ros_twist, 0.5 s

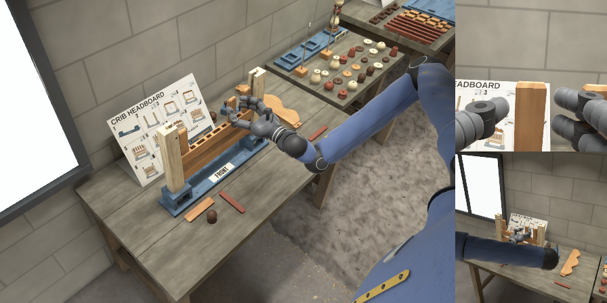R 803 -400 1022, 99 -12 0, -12 -99 -1, 43, tips 0 -34 177, 15 32 178, -15 32 178. Base. Camera 198 408 1889, 42 -53 -74, -78 -63 1

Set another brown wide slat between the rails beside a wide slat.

twist: {linear: {x: -0.048, y: 0.005, z: -0.001}, angular: {x: 0.00, y: 0.00, z: 0.00}}
gripper: {position: 0.043}
thumb: {thumb_x: 0.000, thumb_y: 0.000, thumb_z: 0.000}
index: {index_x: 0.000, index_y: 0.000, index_z: 0.000}
middle: {middle_x: 0.000, middle_y: 0.000, middle_z: 0.000}
cmd_vel: {linear: {x: 0.000, y: 0.000}, angular: {z: 0.000}}
